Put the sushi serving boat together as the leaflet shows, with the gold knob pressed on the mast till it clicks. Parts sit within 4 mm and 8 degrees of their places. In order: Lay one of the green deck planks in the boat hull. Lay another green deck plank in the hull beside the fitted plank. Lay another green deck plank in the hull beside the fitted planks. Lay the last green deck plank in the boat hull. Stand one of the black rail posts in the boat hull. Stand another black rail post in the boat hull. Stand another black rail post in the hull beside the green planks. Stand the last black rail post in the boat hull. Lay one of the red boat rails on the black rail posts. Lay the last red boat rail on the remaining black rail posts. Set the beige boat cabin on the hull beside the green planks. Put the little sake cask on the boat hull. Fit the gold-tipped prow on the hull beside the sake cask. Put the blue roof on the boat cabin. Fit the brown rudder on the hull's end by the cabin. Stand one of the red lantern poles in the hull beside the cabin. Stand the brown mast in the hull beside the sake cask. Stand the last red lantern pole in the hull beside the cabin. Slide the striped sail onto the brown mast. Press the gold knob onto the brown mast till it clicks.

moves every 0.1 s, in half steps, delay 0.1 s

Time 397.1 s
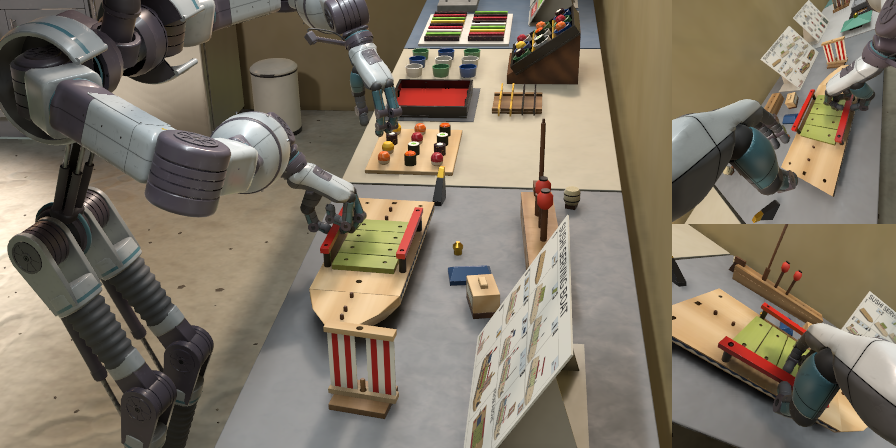C527 R488727688502600500597498475007t525537633i527574635m509555579e435644585 L514687740500600499444500583056t521480654i533404655m509403655e465639873

R500496500t501492500i499510499m500499505 L546500403501476498500t500511500i500489500m500490500e599522409
R500486500t500494500i499509500m500498509 L548500401500476497500m500493500e592518404
R500472500t499499500i499505501m500498509 L548500401500476497500e585518401
R500450500t499502500m500500508 L545500401500476497500e579518392
R500432500m500501505 L546500403500474497500e572514391
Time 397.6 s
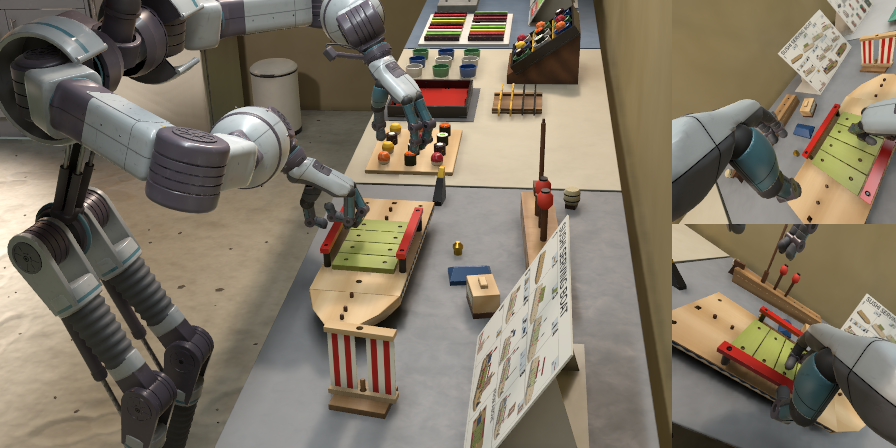C527 R488723688502600500597498475017t525531633i526584635m509553588e435642584 L526687715499600500427500569081t521493654i533391655m509391655e490645849

R500412497500502500500 L546500403501474498500
R500398497500504500500 L546500403500476500500
R500390493500506500500m500500501 L548500401500476497500
R499388487499506502500 L548502401500476497500e545504384
R497390478499506502500 L546502403500476497500e539500382
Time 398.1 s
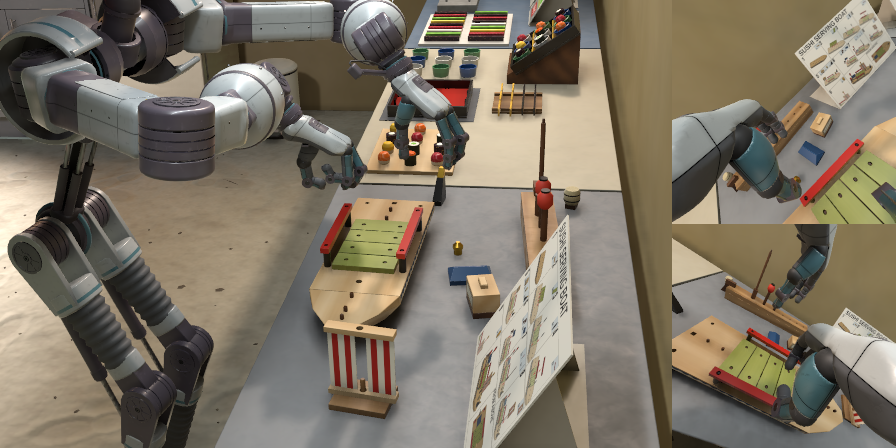C527 R488698686502600500596498472016t524532633i526584635m509554592e433628583 L538687689499600500414499551081t521493654i533391655m509391654e506649820

R495392469499506502500 L546504403501476498500e533500383
R493398455502506501500 L546514403501476498500e526504383
R492404442502506501500 L545522404500474497500e518508384
R490420426500506503500 L543536407500474497500e510514391
R488438412499506502500 L540550415500476497500e505520392
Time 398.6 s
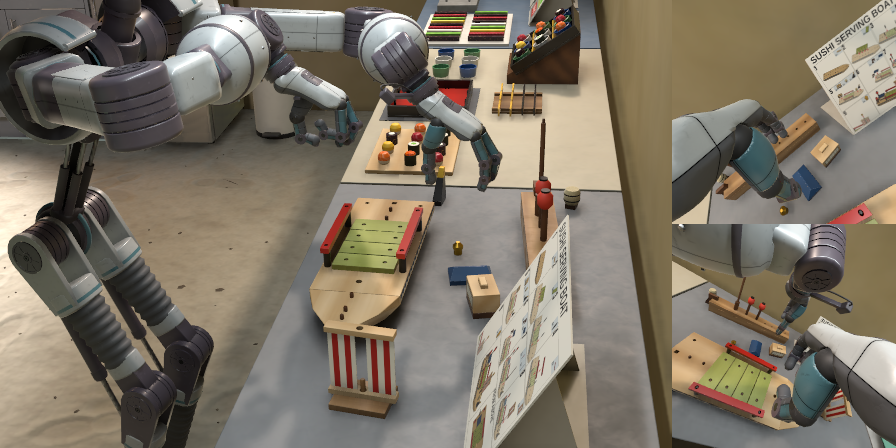C527 R487672675502600500595498467016t524532633i526584635m509554593e421612576 L550690664499600500405499530081t521493654i533391655m509391654e514649790

R486462401500506500500 L536568427501476498500e498530404
R485480392500506500500 L530580438500476497500e493536415
R483498388499506502500 L523594452500476497500e489542430
R483508388500506500500 L516596467500476497500e487546443
R483522394500506500500 L510590483500480497500e487544461
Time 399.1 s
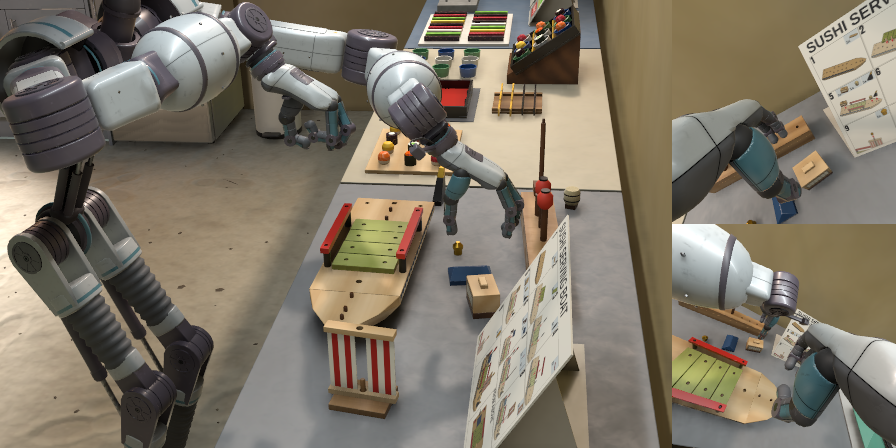C527 R483665649501600500593499463016t524532633i526584635m509554593e394613564 L558710648499600500400499509081t521493654i533391655m509391654e513657766

R485534402500506500500 L506578492501484498500e487538473
R488546425 L502554497501490498500e490526483
R492554447500504500500 L502536501501494498500e495518494
R496546472 L500520503e497508500
R498534489 L500512503
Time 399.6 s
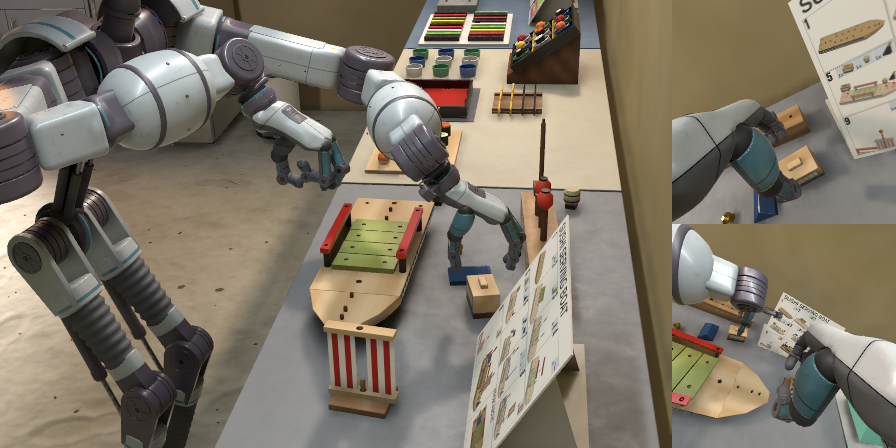C527 R479676628500600501591500459016t524532633i526584635m509554593e372622558 L559725646499600500400499498081t521493654i533391655m509391654e510665759

R500518497498502499500 L502502501
R498512499 L500504500
R500506500
hold
hold
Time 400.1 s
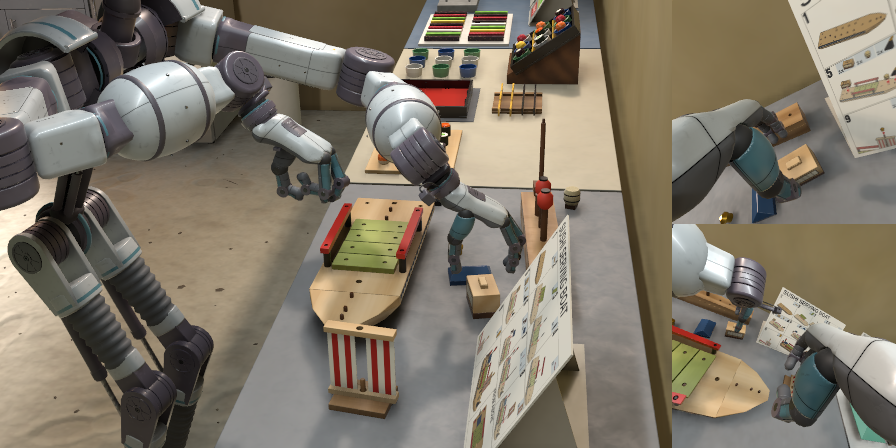C527 R479680628501600500591499458016t524532633i526584635m509554593e371624558 L559726646500600501400500498081t521493654i533391655m509391654e510666759

hold
L500508500t500498500i500502500m500503500
L500520500t500497500i500504500m500505500
L500536500i500504500m500505500
L500546500t500497500i500504500m500505500
L500550500t500497500i500504500m500505500
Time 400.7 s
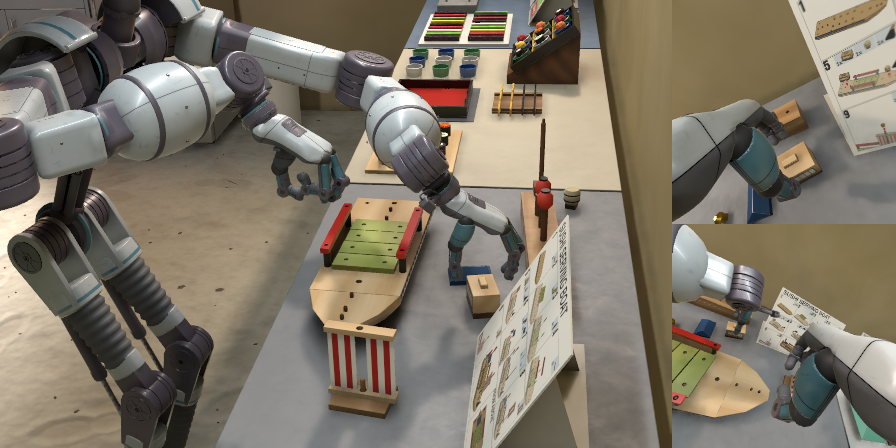C527 R479680628501600500591499458016t524532633i526584635m509554593e371624558 L559731646499600501400499498074t521491654i533395655m509396655e510668759

L500548500t500497500i500504500m500505500e494518498
L500540500t500497500i500505500m500505500
L500528500t500497500i500505500m500505500
L500514500t500497500i500505500m500505500
Lt500496500i500505500m500505500
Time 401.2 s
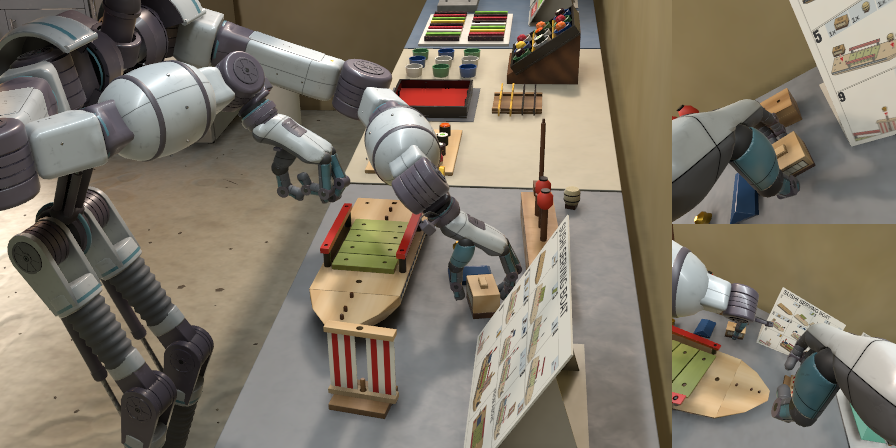C527 R479680628501600500591499458016t524532633i526584635m509554593e371624558 L559741646499600501400499498062t521486654i533402655m509404655e508673758

Lt500496500i500505500m500505500
Lt500496500i500505500m500505500
Lt500495500i500506500m500505500
Lt500495500i500506500m500505500
Lt500500499i500506500m500501500
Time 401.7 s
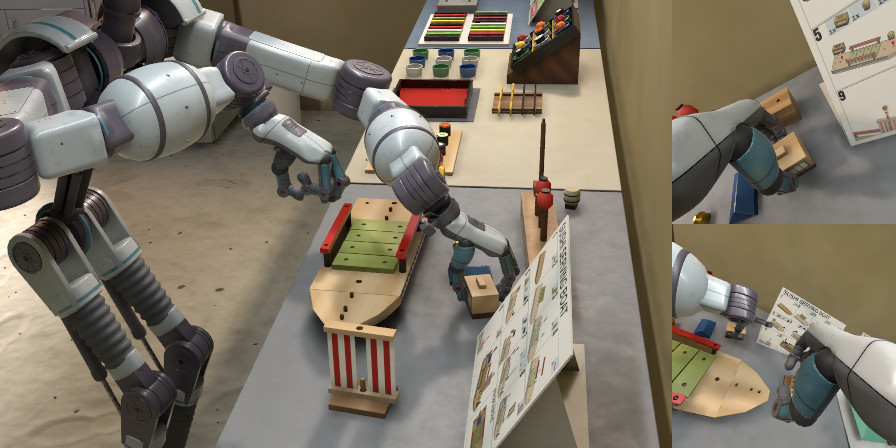C527 R479680628501600500591499458016t524532633i526584635m509554593e371624558 L559741646500600500400500498050t521481654i533410655m509411655e508673758

Lt500491499i500504499m500504499
Lt501481497i499507498m500507497
Lt502473495i499510497m500511496
Lt502475495
Lt502475495i499512497m499513496
